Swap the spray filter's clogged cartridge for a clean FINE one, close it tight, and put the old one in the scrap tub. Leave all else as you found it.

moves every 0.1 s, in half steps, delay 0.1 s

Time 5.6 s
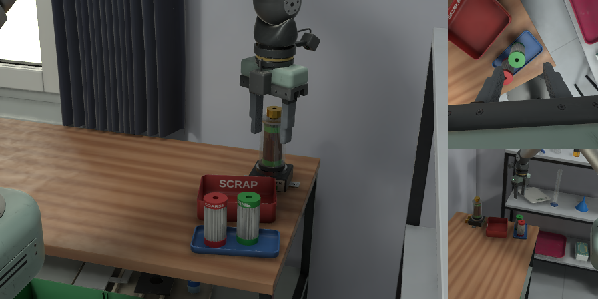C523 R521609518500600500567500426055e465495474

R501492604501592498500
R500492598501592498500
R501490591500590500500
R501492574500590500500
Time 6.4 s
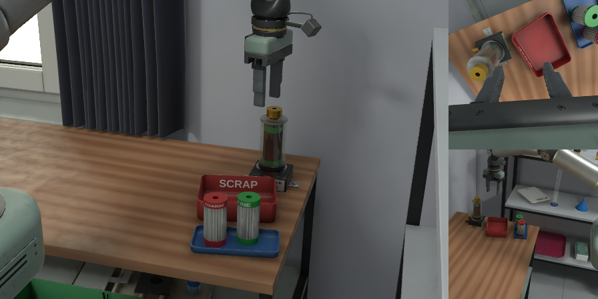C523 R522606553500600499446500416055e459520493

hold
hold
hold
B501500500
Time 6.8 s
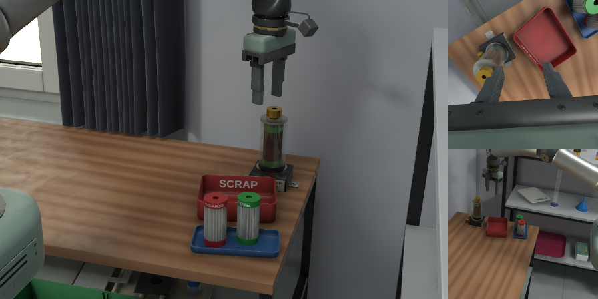C523 R522605554500600500439500421055e460521494

B509500500
B521500500
B529500499
R500502503 B525500499
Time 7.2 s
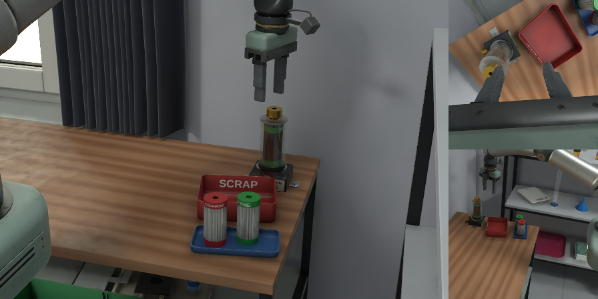C523 R523605560500600500439500421055e461521497

hold
hold
hold
hold
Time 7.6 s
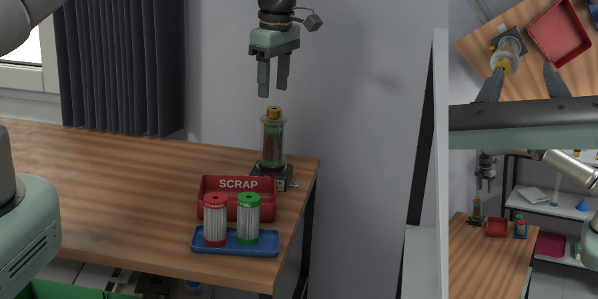C523 R525605564500600500439500421055e463522504

hold
hold
R503508510500516500500
R504514518500534500500
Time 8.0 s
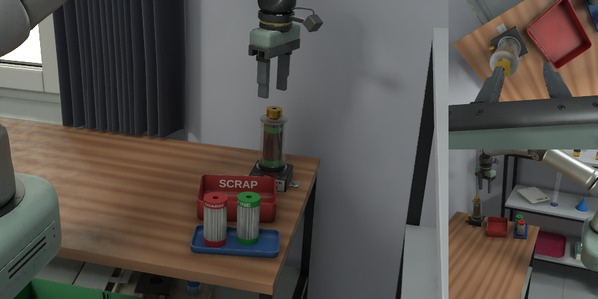C523 R525605564500600500438500422055e463521503

R504518521500550500500
R504516521500564500500
R506516522500570500500
R505518524500572500500
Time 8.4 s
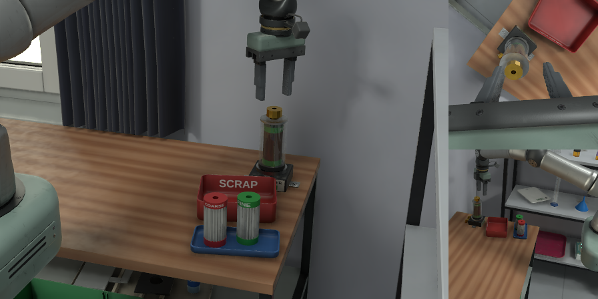C523 R526609569500600500412500453055e465529505

R505518524500572500500
R503516522500570500500
R504512518500558500500
R505510514501540498500
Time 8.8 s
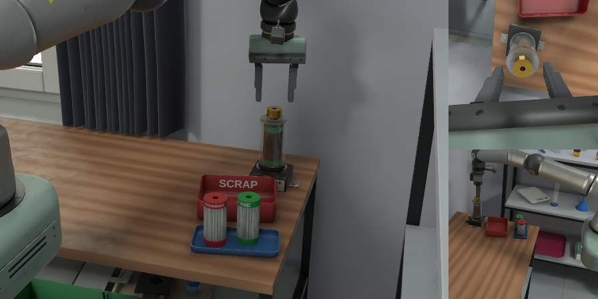C523 R527613574500600500400500505055e469541505

R502506507501522498500
hold
hold
hold
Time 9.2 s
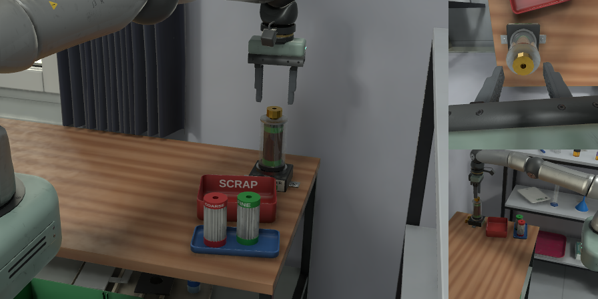C523 R527614575500600500402500519055e471546505

R500514500500500500489
R500526500
R500532500
R500530500
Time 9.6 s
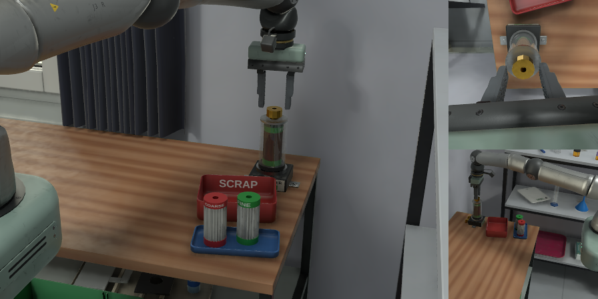C523 R527617575500600500402500519044e471547505

R502522501
R502514501
R500506500
hold
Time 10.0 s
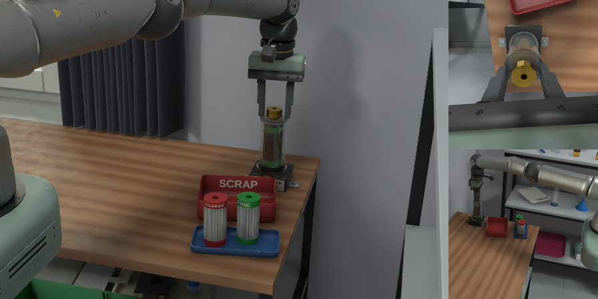C523 R527622575500600500402500519044e472552504

hold
hold
R500500500500500500460
R500500500500500500460
R500500500500500500468
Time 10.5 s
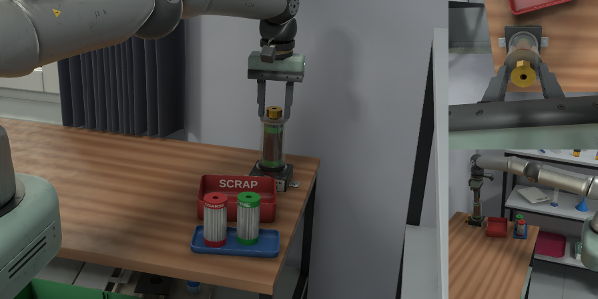C523 R527622575500600500402500519032e472551504

hold
R500500500500492500500
R500500500500452500500
R500500500500410500500
R500500500500390500500
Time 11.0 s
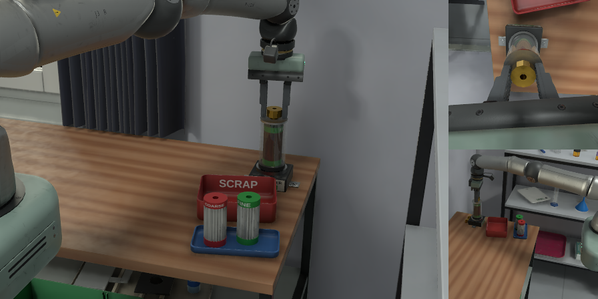C523 R527622575500600500400500505033e472551504

R500500500500386500500
R500500500500388500500
R500500500500390500500
R500500500500390500500
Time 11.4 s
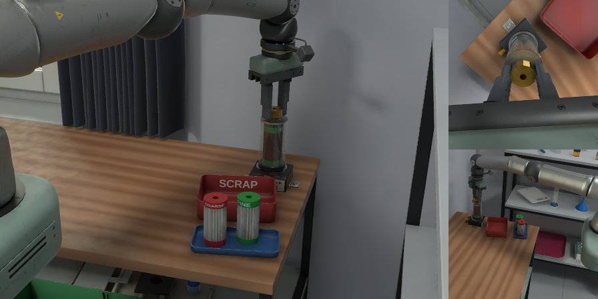C523 R527622575500600500429500429033e473551504

R500500500500390500500
R500500500500390500500
R500500500500390500500
R500500500500390500500
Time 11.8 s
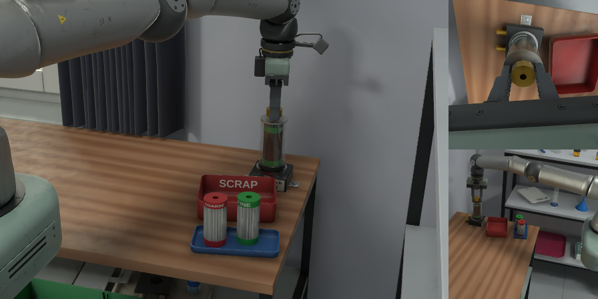C523 R527622575500600500495500400033e474552503

R500500500500390500500
R500500500500388500500
R500500500500388500500
R500500500500390500500
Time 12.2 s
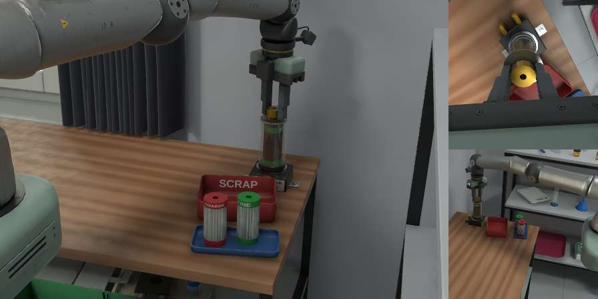C523 R527622575500600500578500437033e475553503

R500500500500390500500
R500500500500390500500
R500500500500390500500
R500500500500390500500
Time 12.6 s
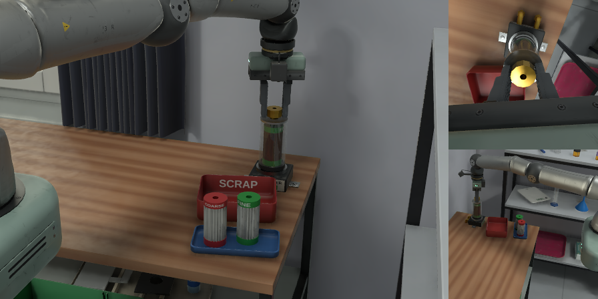C523 R527622575500600500599500516033e475553502

R500500500500390500500
R500500500500390500500
R500500500500390500500
R500500500500390500500
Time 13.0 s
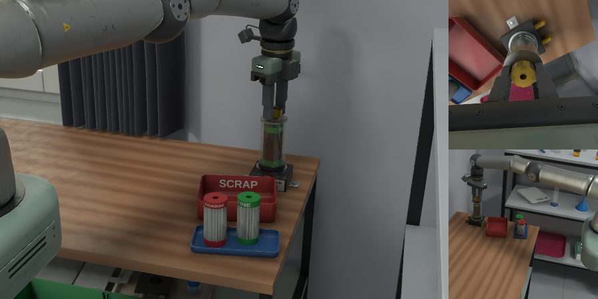C523 R527622575500600500555500584033e475552502

R500500500500390500500
R500500500500390500500
R500500500500396500500
R500500500500436500500
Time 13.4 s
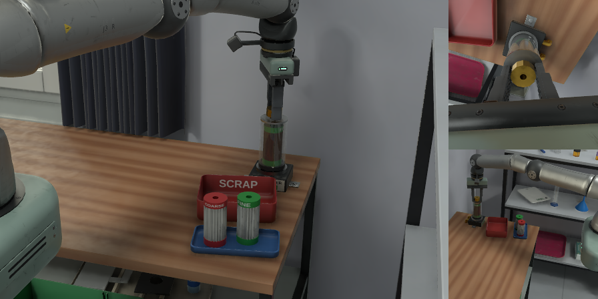C523 R527622575500600500475500597033e475550502

R500500500500478500500
hold
hold
R500500500500500500512
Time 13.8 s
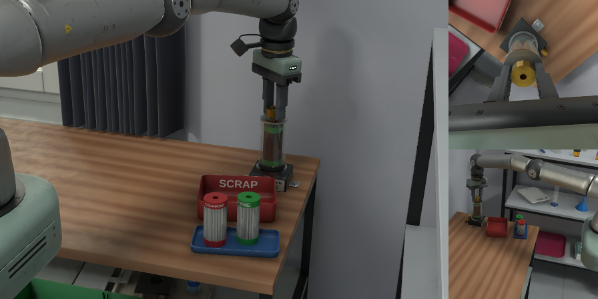C523 R527622575500600500448500586033e475550502

hold
hold
hold
R500500500500508500500
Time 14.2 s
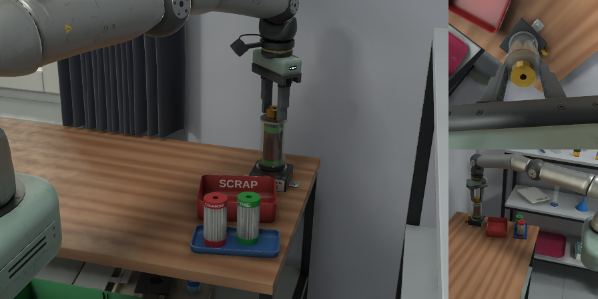C523 R527622575500600500448500586045e475550502

R500500500500546500500
R500500500500588500500
R500500500500606500500
R500500500500610500500
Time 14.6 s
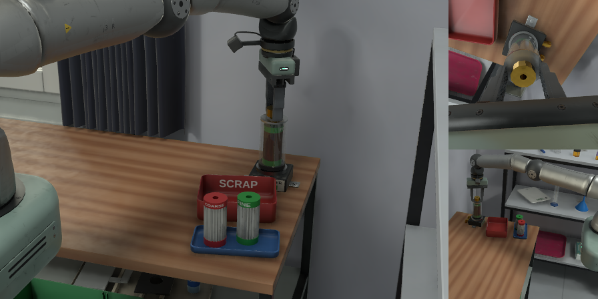C523 R527622575500600500490500600045e475550502

R500500500502610501500
R500500500500610500500
R500500500500610500500
R500502500500610500500
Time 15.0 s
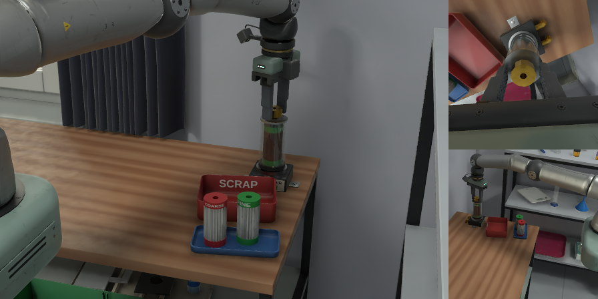C523 R527621575500600500559500580045e475550502

R500498500500610500500
R500500500500610500500
R499500502500610500500
R500500500500610500500
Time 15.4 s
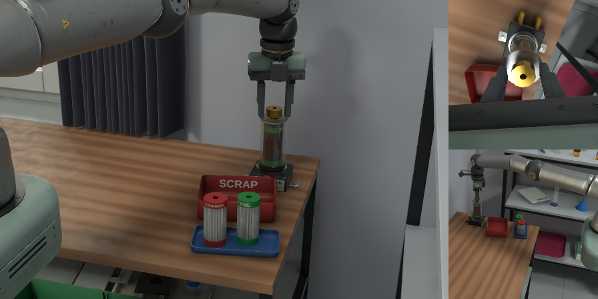C523 R527622575500600500600500499045e474550503

R500502500500610500500
R500500497500610500500
R498500499502610501500
R500498500502610501500
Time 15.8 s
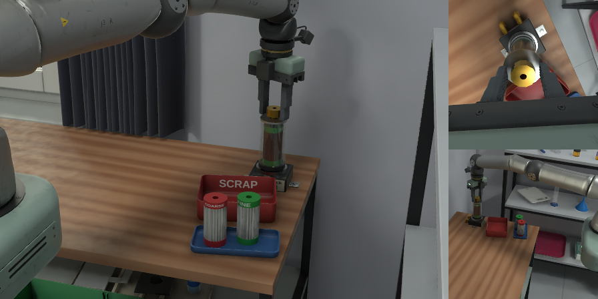C523 R527622575500600500566500425045e474551503

R502500501500610500500e498514503
R502500501500610500500
R497502500500610500500
R501500498500610500500
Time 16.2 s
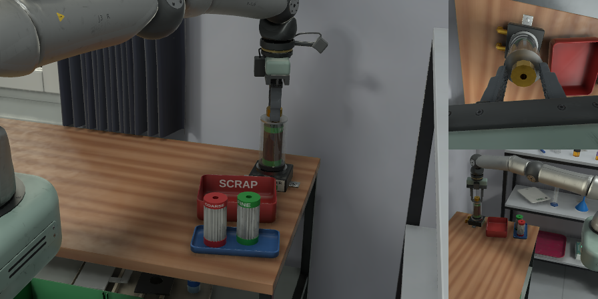C523 R527622575500600500489500401045e473551504

R500500500500610500500
R500500500500610500500
R500500500502610501500
R502500501500610500500
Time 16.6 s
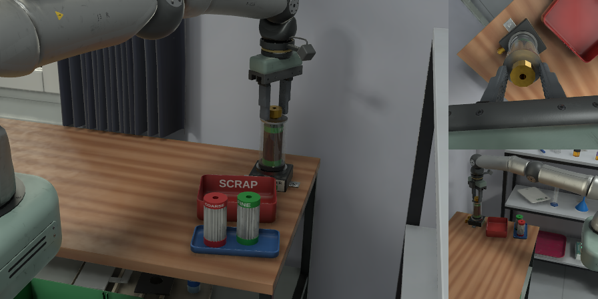C523 R527622575500600500419500441045e473551504

R502500501500610500500
R500502500500604500500
R498498499500564500500
R500500500500522500500
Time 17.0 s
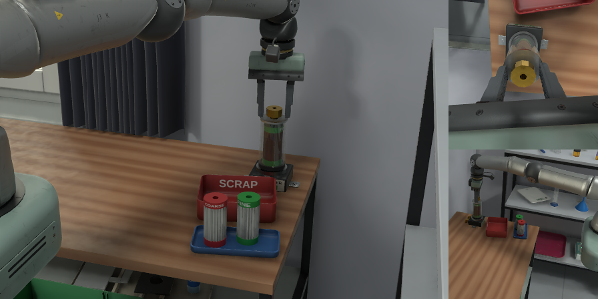C523 R527622575500600500400500509045e473552504

hold
hold
R500500500500500500460
R500500500500500500460
